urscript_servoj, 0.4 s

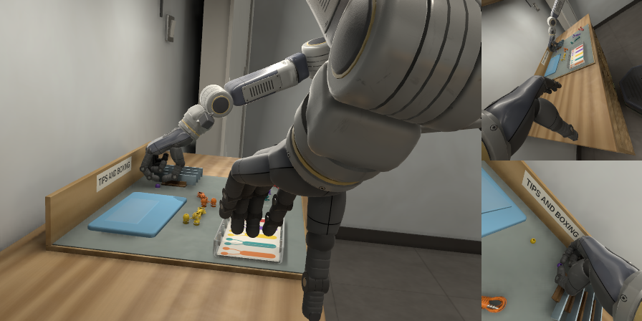R joints 43 88 -114 68 86 -28 17, 648 -252 23, 5 2 -100, 96 26 5, 0, tips 17 36 107, 19 56 108, 6 43 72, -10 41 64, -22 39 58. L joints 16 107 113 90 -96 -115 -164, 349 393 145, 8 -18 -98, -40 89 -20, 96, tips 15 12 123, 21 -106 124, 4 -106 125, -13 -107 122, -28 -104 102. Torso joints 508. Base. Camera 358 780 313, 10 -97 -21, -99 -11 8
servoj([0.7527, 1.5354, -1.9938, 1.1864, 1.5057, -0.4817, 0.2907]) # right
rq_move(255) # right
set_thumb([0.017, 0.036, 0.107]) # right
set_index([0.019, 0.056, 0.108]) # right
set_middle([0.006, 0.043, 0.072]) # right
set_ring([-0.010, 0.041, 0.064]) # right
set_little([-0.022, 0.039, 0.058]) # right
servoj([0.2719, 1.8711, 1.9708, 1.5794, -1.6703, -2.0084, -2.8710]) # left
rq_move(0) # left
set_thumb([0.015, 0.012, 0.123]) # left
set_index([0.021, -0.106, 0.124]) # left
set_middle([0.004, -0.106, 0.125]) # left
set_ring([-0.013, -0.107, 0.122]) # left
set_little([-0.028, -0.104, 0.102]) # left
set_torso([0.508])
set_base([0.000, 0.000, 0.0000])

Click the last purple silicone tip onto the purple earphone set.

servoj([0.7775, 1.5277, -1.9715, 1.1681, 1.5540, -0.4947, 0.2097]) # right
rq_move(238) # right
set_thumb([0.017, 0.031, 0.106]) # right
set_index([0.018, 0.063, 0.108]) # right
set_middle([0.006, 0.043, 0.074]) # right
set_ring([-0.010, 0.040, 0.066]) # right
set_little([-0.021, 0.039, 0.059]) # right
servoj([0.2729, 1.8674, 1.9738, 1.5786, -1.6680, -2.0056, -2.8721]) # left
set_torso([0.510])
set_base([0.000, 0.000, 0.0004])
